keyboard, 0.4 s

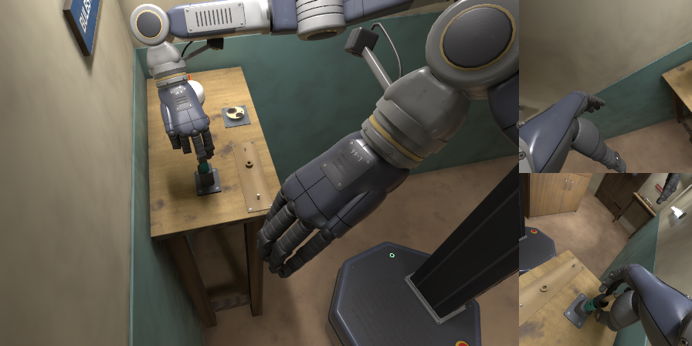R -124 500 463, 0 100 0, 43 0 -91, 29, tips 15 25 124, 24 69 126, 6 69 125, -10 40 66, -21 39 59. L 60 345 194, 0 100 0, 91 0 42, 96, tips 15 12 123, 21 -106 124, 4 -106 125, -13 -107 122, -28 -104 102. Base. Camera 619, 0 78 62, 100 0 0

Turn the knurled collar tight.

R> r1 q2
